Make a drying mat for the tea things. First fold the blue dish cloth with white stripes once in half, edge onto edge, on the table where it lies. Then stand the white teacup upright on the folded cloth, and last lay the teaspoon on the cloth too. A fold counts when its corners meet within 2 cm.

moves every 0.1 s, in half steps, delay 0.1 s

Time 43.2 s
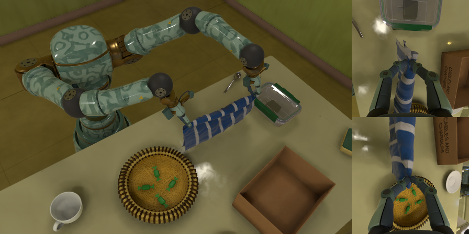C554 R514681377548587487551460424000t500494598i500504599e433665384 L570681409527596502555486418000t500503598i500492598e517645457

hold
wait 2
R499500497498500499500 L500498496499500497500
R501502494496500498500 L503500488497500496500
R503502495493500496500 L509504482
R503504495494500495500 L510508480500500500500
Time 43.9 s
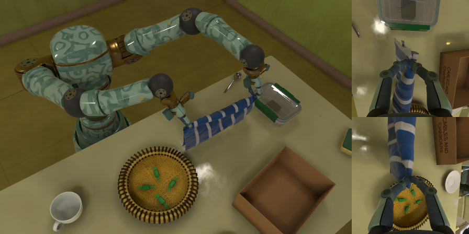C554 R515682376549586485551459425000t500494598i500504599e434665384 L571681407528596501555484418000t500503598i500492598e517646454

R500506496 L504508487
R495508502500500500500 L499508497
R485516517506500505500 L489514513500500500500
R476526531513502511500 L478522527501500503500
R470532539515502514500 L472526535
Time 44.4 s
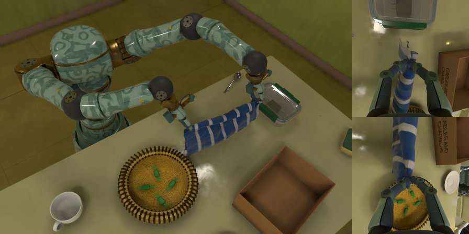C554 R514685377547587487551460424000t500494598i500504599e433668382 L571685406528596501555485418000t500503598i500492598e518647456

R468534542514500516500 L471530537502500501500
R470534539514500513500 L473534533502500501500
R472534535512502512500e497516492 L476536531503500504500
R474534534510502512500e496514494 L477534529503500504500e509518531
R475534532510500512500 L475530528503500504500e508520529
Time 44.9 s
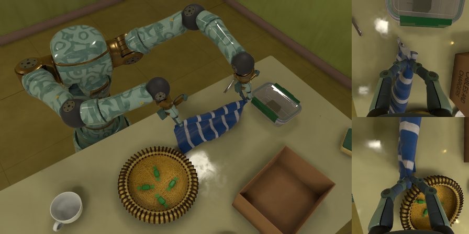C554 R506695388535594497554477419000t500494598i500504599e431673379 L565695415525597503556488418000t500503598i500492598e519649468

R475536532510500512500 L475532532505500504500
R474540534510502512500 L473534538506500505500
R469546541510502512500 L469542545506500505500
R467550544510500512500 L464550551506500505500
R468552542513500511500 L464554551508500506500
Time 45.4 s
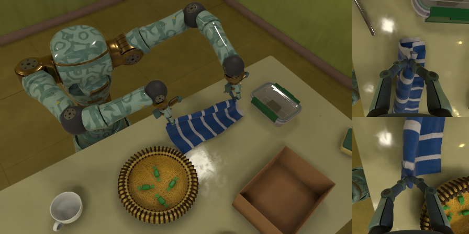C554 R500707398525597507555491417000t500494598i500504599e430681377 L558706426521597508556495417000t500503598i500492598e520656480

R469552541512500508500 L465552549508500506500
R473542536 L467544544
R476530531502500501500 L472534540
R482520523 L478524531499500502500
R488514514 L485514522
